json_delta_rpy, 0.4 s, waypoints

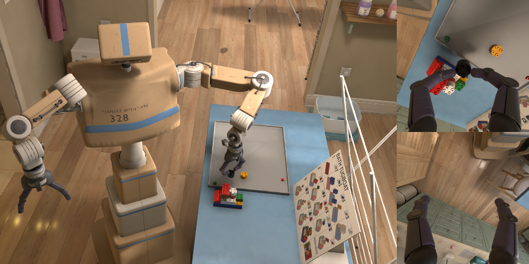R 406 -393 368, 0 0 -100, 0 100 0, 126, tips 0 -74 146, 0 74 147. L 293 372 107, 0 -1 -100, -18 98 -1, 25, tips 0 22 130, 0 -20 131. Base. Camera 1354 -311 1431, -68 33 -66, 40 92 5

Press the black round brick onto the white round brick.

{"right": {"position": {"x": 0.2, "y": -0.7, "z": -0.4}, "index": {"index_x": 0.0, "index_y": -0.1, "index_z": 0.0}}, "left": {"position": {"x": 71.7, "y": -23.4, "z": 19.8}, "rotation": {"roll": 0.2, "pitch": 0.1, "yaw": 4.5}, "grip": 0.08, "thumb": {"thumb_x": 0.0, "thumb_y": -6.3, "thumb_z": -2.5}, "index": {"index_x": 0.0, "index_y": 10.1, "index_z": -4.3}}}
